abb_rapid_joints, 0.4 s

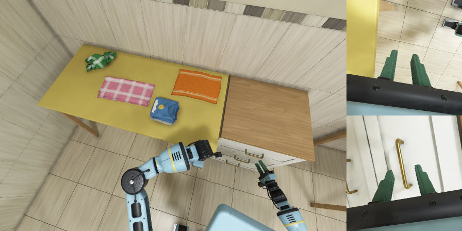R joints 70 47 -57 80 -153 0 -52, 688 -278 683, 86 44 -27, 30 1 95, 40. L joints 136 33 -91 90 101 -96 -32, 557 163 922, 0 0 -100, -100 1 0, 26. Torso joints 297. Base. Camera 382 243 1787, 41 12 -90, 27 -96 -1
T_ROB_R: MoveAbsJ [69.6,46.7,-57.1,79.5,-153.0,-0.5,-52.2], vmax, fine, tool0;
T_ROB_R: g_MoveTo 39.8;
T_ROB_L: MoveAbsJ [136.4,32.8,-90.9,90.4,100.7,-95.7,-32.3], vmax, fine, tool0;
T_ROB_L: g_MoveTo 26.4;
Set_torso [297.4];
Set_base [0.0,0.0,0.0];

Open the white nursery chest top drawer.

T_ROB_R: MoveAbsJ [72.1,43.9,-59.3,74.8,-152.6,-2.3,-52.3], vmax, fine, tool0;
T_ROB_R: g_MoveTo 36.8;
T_ROB_L: MoveAbsJ [136.3,32.7,-90.9,90.3,100.7,-95.7,-32.4], vmax, fine, tool0;
Set_base [0.1,0.1,0.0];
